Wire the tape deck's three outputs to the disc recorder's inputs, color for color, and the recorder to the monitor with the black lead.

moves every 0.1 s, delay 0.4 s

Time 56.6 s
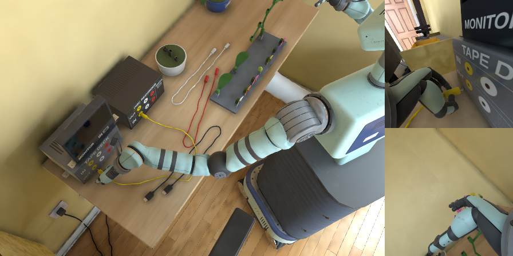C563 R610711498408489463466481592081t513490603i518589604m503590605e711757456 L416786349454584530554499584004t513475591i516454592m506463553e523757348

L497498503503496505500
L496498503
L496498502
L497498502
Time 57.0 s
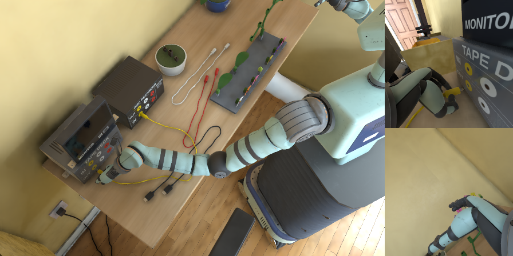C563 R610711498408489463466481592081t513490603i518589604m503590605e711757456 L415786350451582530553500585004t513475591i516454592m506463553e523757348

L497497502
L498498502
L498498502t502495497
L497498503
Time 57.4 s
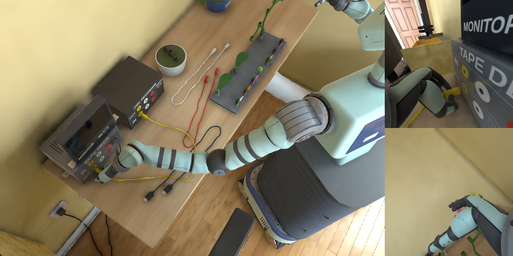C563 R610711498408489463466481592081t513490603i518589604m503590605e711757456 L413786351448580530550500586004t513475591i516454592m506463553e522757350

hold
hold
hold
hold
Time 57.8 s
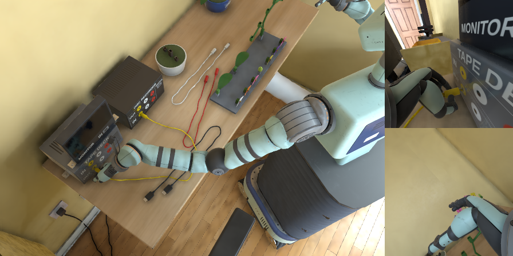C563 R610711497408489463466481592081t513490603i518589604m503590605e711757456 L413786351448580530550500586003t512475591i516454592m506463553e521756350

Lt503493496i503513491
Lt504487493i504518486
L498500503t505484491i505520484
L498500504
L497499504t504483490
